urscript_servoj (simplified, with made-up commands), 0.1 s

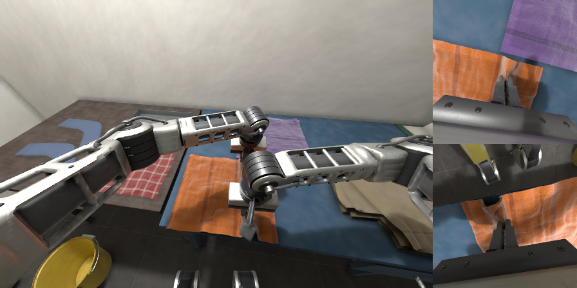R joints 69 34 -93 130 -114 89 -78, 278 -85 853, 1 0 -100, 10 99 0, 4. L joints 72 -7 -86 65 -118 84 66, 472 -106 854, 17 -2 -98, -11 -99 0, 4. Torso joints 413. Base. Head 0 45. Camera 121 0 1288, 71 0 -71, 0 -100 0
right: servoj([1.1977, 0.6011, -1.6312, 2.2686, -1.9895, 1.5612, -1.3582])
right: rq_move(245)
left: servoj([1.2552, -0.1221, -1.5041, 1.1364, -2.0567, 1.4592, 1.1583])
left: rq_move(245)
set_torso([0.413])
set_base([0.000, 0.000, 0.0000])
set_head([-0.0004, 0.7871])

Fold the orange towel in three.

right: servoj([1.2218, 0.5271, -1.6004, 2.2448, -1.9406, 1.5971, -1.3197])
right: rq_move(255)
left: servoj([1.2789, -0.0556, -1.4857, 1.2159, -2.0382, 1.4899, 1.1610])
left: rq_move(255)
set_base([0.000, 0.000, -0.0001])
set_head([0.0004, 0.7857])
